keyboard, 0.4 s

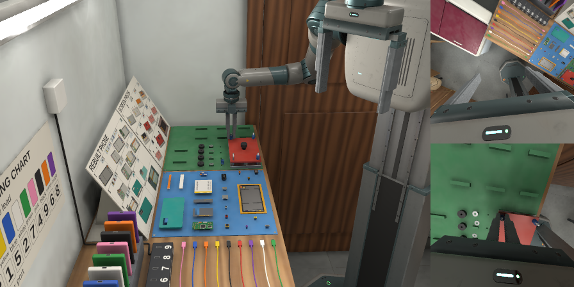R 57 792 1608, 0 100 0, 100 0 2, 12. L 253 281 736, 0 100 0, -62 0 79, 128. Base. Camera 843, -1 46 89, 100 2 0

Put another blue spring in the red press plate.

R> d1 r1 z11
